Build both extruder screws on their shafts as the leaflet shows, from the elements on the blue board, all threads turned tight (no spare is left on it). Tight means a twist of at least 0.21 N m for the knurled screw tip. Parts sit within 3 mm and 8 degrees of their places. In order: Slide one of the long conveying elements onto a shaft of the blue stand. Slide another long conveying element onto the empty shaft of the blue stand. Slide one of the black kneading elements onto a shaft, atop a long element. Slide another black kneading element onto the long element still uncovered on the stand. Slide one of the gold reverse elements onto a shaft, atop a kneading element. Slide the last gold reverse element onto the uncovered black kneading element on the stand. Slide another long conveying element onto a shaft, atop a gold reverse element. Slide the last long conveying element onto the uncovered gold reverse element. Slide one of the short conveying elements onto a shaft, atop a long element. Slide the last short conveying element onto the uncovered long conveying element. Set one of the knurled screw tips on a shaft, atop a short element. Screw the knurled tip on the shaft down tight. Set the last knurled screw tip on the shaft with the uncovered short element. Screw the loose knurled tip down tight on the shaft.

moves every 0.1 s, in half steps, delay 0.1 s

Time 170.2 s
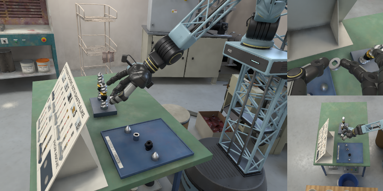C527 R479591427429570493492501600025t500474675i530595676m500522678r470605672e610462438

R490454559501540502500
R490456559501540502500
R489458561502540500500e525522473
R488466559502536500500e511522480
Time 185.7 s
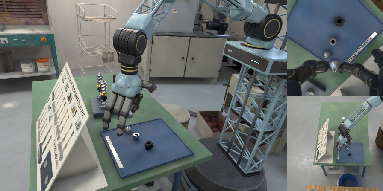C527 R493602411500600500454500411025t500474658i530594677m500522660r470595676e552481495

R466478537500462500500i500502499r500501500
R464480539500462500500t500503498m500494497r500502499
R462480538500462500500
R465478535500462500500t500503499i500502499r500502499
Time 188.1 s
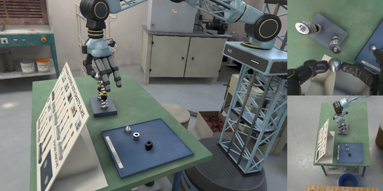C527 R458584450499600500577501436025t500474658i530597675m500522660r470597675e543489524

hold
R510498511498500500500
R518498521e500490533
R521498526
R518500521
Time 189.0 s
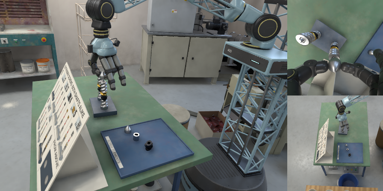C527 R462584456500600500577500436025t500474658i530597675m500522660r470597675e544486532

R500508500
R500508500
R500508500
R502508500
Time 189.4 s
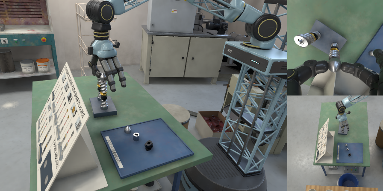C527 R462586456500600500577500436025t500474658i530597675m500522660r470597675e544487532

R500506500
R500506500
R500504500500504500500
R501504502500514500500i500499500m500493497r500499501
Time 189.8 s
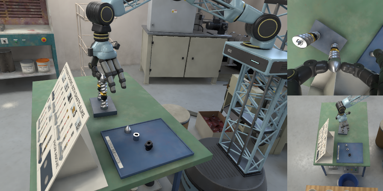C527 R462588456500600500577500436025t500474658i530597675m500522660r470597675e544488532

R501502502500532500500t500504498i500498501r500498501
R501502502500550500500t500505498m500492497
R500502500500570500500e504488491
R502502500500586500500r500499500
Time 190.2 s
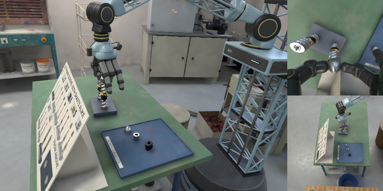C527 R462588456500600500563500422025t500474658i530596676m500522659r470596676e544486531

R502502500500592500500i500499500
R502502500500592500500
R502502500502592499500e508486483
R502502500502594499500
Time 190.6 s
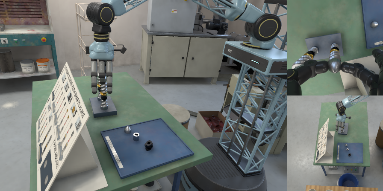C527 R462588456500600499506499400024t500474658i530594676m500522659r470594676e546482527

R502502500500594500500
R504502499500594500500
R504502499500594500500
R502502499502596499500e510486478
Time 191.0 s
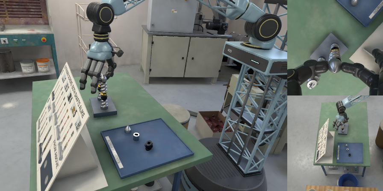C527 R462588456500600499444499417025t500475658i530594676m500522659r470594676e548479523

R502500499502596500500
R502502499502596500500
R502500499500596500500
R503502497500596500500
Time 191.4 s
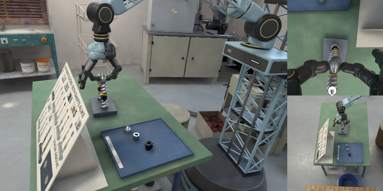C527 R462588456500600500405500470025t500474658i530594676m500522659r470594676e550475518

R501502496500596500500e509488473
R501502496502596500500
R500502498502574499500
R500500498500536500500
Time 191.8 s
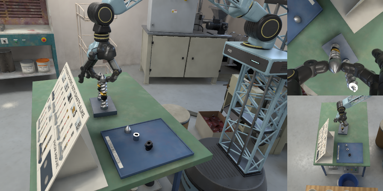C527 R462588456500600499407500536024t500474658i530594676m500522659r470594676e552472513

hold
R500500498500500500500
hold
hold
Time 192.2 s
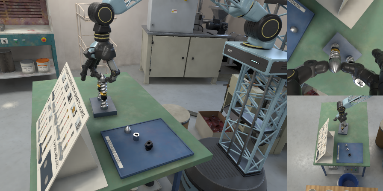C527 R462588456500600499414500551025t500474658i530594676m500522659r470594676e553472511

R500502498t500503499i500501500m500493498
Rt500497506i500506498m500499504r500506497
Rt500475519i500516492m500526519r500515492
Rt500449521i500523486m500548521r500522487
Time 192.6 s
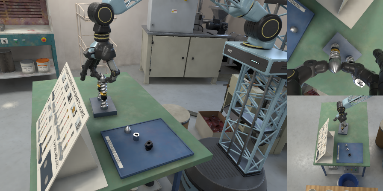C527 R462588456500600500414500551028t500472661i530598675m500523662r470597675e552472511

Rt500441512i500522485m500558513r500518489
R500498500t500458502m500540502r500514490
Rt500480497i500508493r500510492
Rt500490497m500511497r500507494
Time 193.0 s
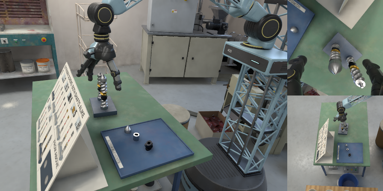C527 R462588456500600500414500551144t500415678i530622660m500582680r470619662e552472511

Rt500494498
Rt500498499m500501499
R500494500500494500500t500504499m500495499
R500490500500488500500t500508500m500491500
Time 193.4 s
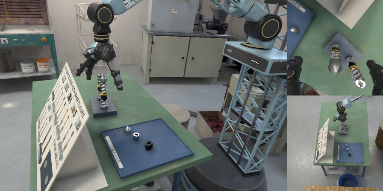C527 R462588456500600500414500551152t500410677i530624657m500588679r470624657e552472511

R500486502500480500500t500510499m500490499
R500488502500474500500t500510500m500490500
R500492500500464500500t500509500m500489500
R500498498498456500500t500507500m500489500
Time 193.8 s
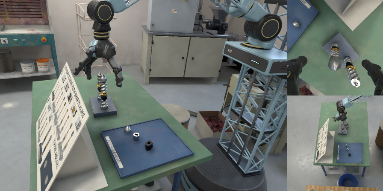C527 R462586456500600500407500537131t500421676i530624657m500575678r470624657e553471512

R500500498498452500500t500506499m500489500e493510521
R500500500500452500500t500506499m500489500
R501500502500452500500t500507499m500489500
R502500500500452500500t500508500m500488500
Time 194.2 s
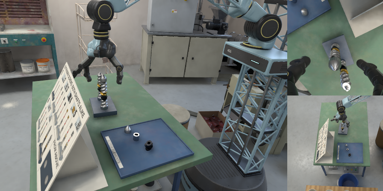C527 R462586456500600500400500503110t500429676i530624657m500561678r470624657e551473515

R500500500500450500500t500509500m500488500
R500500500500450500500t500509500m500488500
R500500500498452500500t500509500m500489500
R500500500498452500500t500509500m500489500
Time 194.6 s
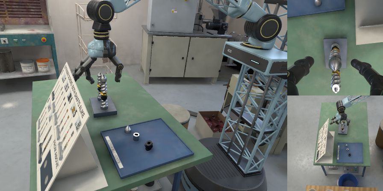C527 R462586456500600500405500468086t500438676i530624657m500547678r470624657e550474518

R500500500500452500500t500510500m500488500e491512519
R500500500500452500500t500510500m500488500
R500500500500452500500t500510500m500494500
R500500500498450500500t500510500m500495500
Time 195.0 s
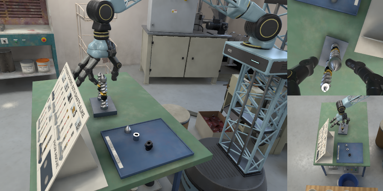C527 R462586456500600500422500438062t500448676i530624657m500534678r470624657e549476521

R500498500500450500500t500511500m500496500
R500500500500452500500t500512500
R500500500500452500500t500512500
R500500500498452500500t500502499m500496499
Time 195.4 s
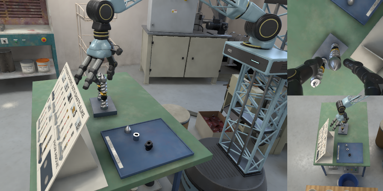C527 R462586456500600500448500415046t500460676i530624657m500529678r470624657e548478523

R500500500498452500500t500506498i500496504m500488497r500496504
R500500500500452500500t500503500i500501500m500501500r500501500e495514513
R500500500500450502500t500504500m500503501
R500500502500450502500t500503501
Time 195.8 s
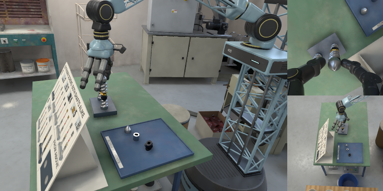C527 R462586456500600500480500402036t500466675i530624658m500525677r470624658e547480525

R501498502500452500500
R502500499500452500500m500501500
R500500498500448500500
R500500500500446500500e493516513
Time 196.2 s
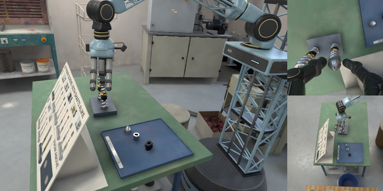C527 R463586456500600500516500401037t500468676i530624658m500528678r470623658e546481528

R500500500500446500500
R500500500500446500500
R500500500500446500500
R500500500498446500500
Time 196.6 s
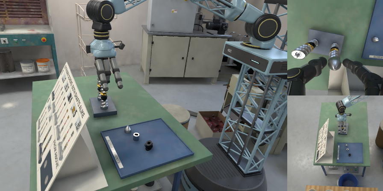C527 R463586456500600500552500415037t500468676i530624658m500529678r470623658e545484530

R500500500498446500500
R500500502500446500500e495516513
R500498500500444500500
R500500500500444500500t500502500i500501499m500498500
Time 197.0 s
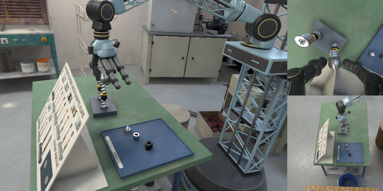C527 R462586456500600500581500441037t500468676i530624658m500529678r470623658e544487532

R500500498500446500500t500505500m500495500
R500500498500446502500t500505500
R500500500498446501500t500505500m500495500
R500500502498450500500t500502499m500497499r500501499e495516511
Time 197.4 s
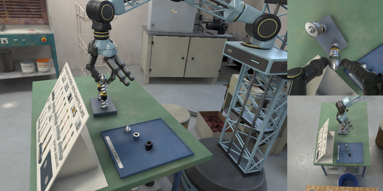C527 R462586456500600500597500477029t500472676i530623658m500524678r470623658e543489534

R500500502500470500500t500508497i500499501m500489496r500499501
Rt500514495i500495504m500479492r500495504
Rt500516494i500492507m500475490r500492507
R500498500500500500500i500491507m500475490r500491507
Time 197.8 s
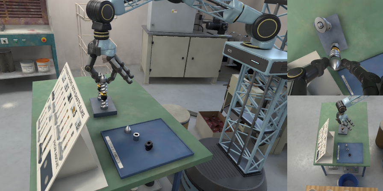C527 R462586456500600500600500495024t500475675i530620661m500522677r470620661e543491535

R500498500i500492506r500492506
Rt500514495i500492506m500477491r500492506
R500498500500524500500i500492505r500492505
R500498500500558500500
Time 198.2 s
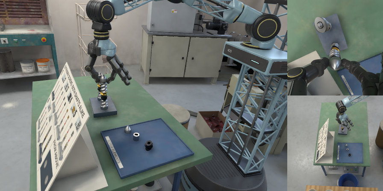C527 R462586456500600500600500494024t500475675i530611669m500522677r470611668e543491535

R500498500500582500500i500498501r500498501e505484489
R500498500502590500500i500496502r500496502
R500498500502592500500i500495503r500495503
R502498500500592500500e504480484
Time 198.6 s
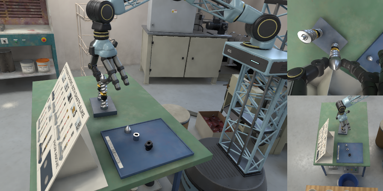C527 R462586456500600500581500441023t500475675i530605672m500522677r470605672e544488533

R502498500500592500500i500496502m500478492r500496502
R502498500500592500500
R502498500500592498500e506482483
R502498500500592498500t500514496i500498501m500479492r500498501
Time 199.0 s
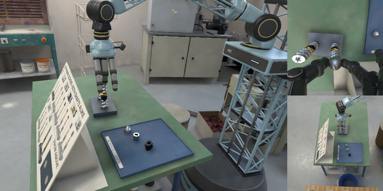C527 R462586456500600500528500404023t500475675i530599675m500521677r470599675e545483529

R502498500500592500500t500513496i500498501m500480493r500498501
R502498500502590500500m500481493e509482481
R502500499502590500500
R502500499500592498500t500512496i500499500m500482493r500499500
